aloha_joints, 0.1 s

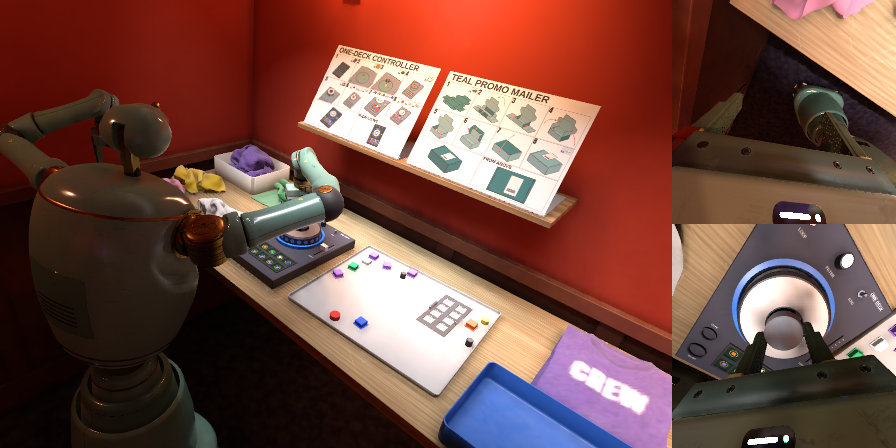R joints 118 42 -101 89 -114 109 -28, 564 -243 113, 0 -1 -100, 64 -77 1, 51. L joints 169 83 -130 122 164 -140 93, 367 399 199, 0 1 -100, 0 -100 -1, 110. Torso joints 232. Base. Camera -576 -835 826, 81 33 -49, 43 -90 11
[2.946, 1.448, -2.260, 2.127, 2.857, -2.437, 1.627, 1.00, 2.057, 0.734, -1.762, 1.561, -1.996, 1.900, -0.497, 0.46, 0.232, 0.000, 0.000, 0.000]

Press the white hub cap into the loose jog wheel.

[2.946, 1.448, -2.260, 2.127, 2.857, -2.437, 1.627, 1.00, 2.057, 0.734, -1.762, 1.561, -1.997, 1.900, -0.498, 0.37, 0.232, 0.000, 0.000, -0.001]
